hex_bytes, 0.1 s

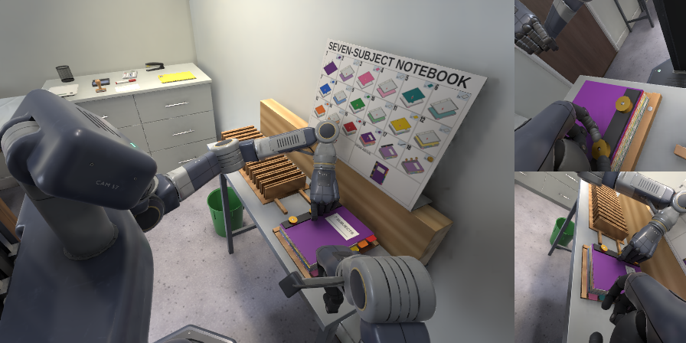R 127 479 264, 0 100 0, -1 0 100, 19, tips 17 24 106, 17 70 108, 6 44 74, -10 41 66, -21 39 60. L 162 548 528, 0 100 0, 14 0 99, 9, tips 18 -29 107, 19 -63 108, 7 -45 63, -10 -43 56, -22 -42 51. Base. Camera 594, 0 60 80, 100 1 0

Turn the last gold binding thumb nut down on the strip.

800800800800800800CEF8008008008008008008008008008008008008008008008008108007F28077E7FFF80085A8277F379A833800800800800800800800800800800800800
